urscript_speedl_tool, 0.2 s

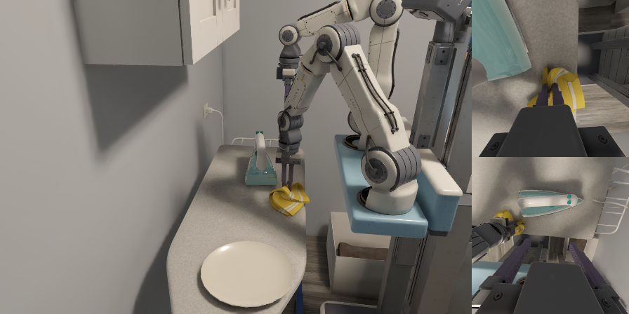R 177 397 1266, 0 100 0, 16 0 99, 80. L 165 632 1099, 0 100 0, 99 0 -16, 8. Camera 1540, 0 42 91, 100 1 0

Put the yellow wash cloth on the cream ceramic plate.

speedl(in_tool([0.000, 0.000, 0.000, 0.00, 0.00, 0.00]), a=5) # right
rq_move(0) # right
speedl(in_tool([0.001, -0.129, -0.002, 0.00, 0.00, 0.00]), a=5) # left
rq_move(237) # left
